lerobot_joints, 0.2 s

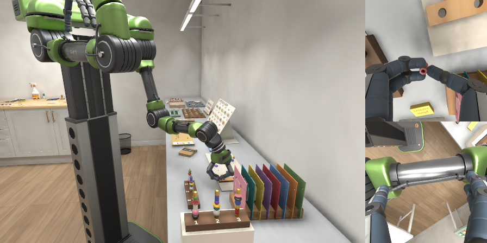R joints -2 78 129 -2 113 1, 267 -211 1560, 0 0 -100, 100 0 0, 126, tips 0 -75 146, 12 74 147, -12 74 147. L joints -9 13 84 -20 -65 -144, 598 172 920, -4 -2 -100, 92 39 -5, 0, tips 0 9 129, 12 -9 131, -12 -7 131. Torso joints 762. Base. Camera 983 -590 1437, -59 76 -27, 79 61 -1
{"right_j1.pos": -2.1, "right_j2.pos": 77.9, "right_j3.pos": 129.2, "right_j4.pos": -1.6, "right_j5.pos": 113.1, "right_j6.pos": 1.0, "right_grip.pos": 100, "right_thumb_x.pos": 0.0, "right_thumb_y.pos": -74.8, "right_thumb_z.pos": 145.6, "right_index_x.pos": 11.5, "right_index_y.pos": 73.6, "right_index_z.pos": 146.7, "right_middle_x.pos": -11.5, "right_middle_y.pos": 73.6, "right_middle_z.pos": 146.7, "left_j1.pos": -8.8, "left_j2.pos": 12.9, "left_j3.pos": 83.6, "left_j4.pos": -20.4, "left_j5.pos": -64.9, "left_j6.pos": -144.5, "left_grip.pos": 0, "left_thumb_x.pos": 0.0, "left_thumb_y.pos": 9.2, "left_thumb_z.pos": 128.8, "left_index_x.pos": 11.5, "left_index_y.pos": -9.0, "left_index_z.pos": 130.6, "left_middle_x.pos": -11.5, "left_middle_y.pos": -7.3, "left_middle_z.pos": 130.7, "t1.pos": 762.0, "forward.pos": 0.0, "left.pos": 0.0, "turn_left.pos": 0.0}

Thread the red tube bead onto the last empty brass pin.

{"right_j1.pos": -2.1, "right_j2.pos": 77.8, "right_j3.pos": 129.1, "right_j4.pos": -1.5, "right_j5.pos": 113.2, "right_j6.pos": 1.0, "right_grip.pos": 100, "right_thumb_x.pos": 0.0, "right_thumb_y.pos": -74.8, "right_thumb_z.pos": 145.6, "right_index_x.pos": 11.5, "right_index_y.pos": 73.6, "right_index_z.pos": 146.8, "right_middle_x.pos": -11.5, "right_middle_y.pos": 73.6, "right_middle_z.pos": 146.8, "left_j1.pos": -15.2, "left_j2.pos": 11.4, "left_j3.pos": 90.8, "left_j4.pos": -23.0, "left_j5.pos": -72.9, "left_j6.pos": -140.3, "left_grip.pos": 0, "left_thumb_x.pos": 0.0, "left_thumb_y.pos": 7.2, "left_thumb_z.pos": 128.8, "left_index_x.pos": 11.5, "left_index_y.pos": -7.3, "left_index_z.pos": 129.5, "left_middle_x.pos": -11.5, "left_middle_y.pos": -6.3, "left_middle_z.pos": 130.3, "t1.pos": 762.0, "forward.pos": -0.1, "left.pos": -0.3, "turn_left.pos": 0.0}
